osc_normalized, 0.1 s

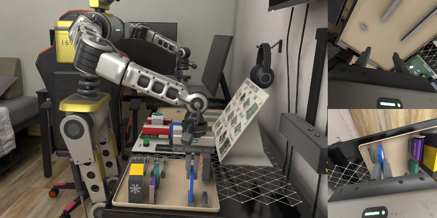R 423 -493 846, 0 0 -100, -100 0 0, 8. L 382 392 911, 0 0 -100, 47 -88 0, 62. Base. Camera 392 -1267 1228, -6 97 -25, 100 7 2

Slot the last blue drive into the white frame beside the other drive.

[-0.001, 0.004, 0.076, 0.000, 0.000, 0.000, 1.00, 0.000, 0.000, 0.000, 0.000, 0.000, 0.000, -0.13, 0.000, 0.000, 0.000]
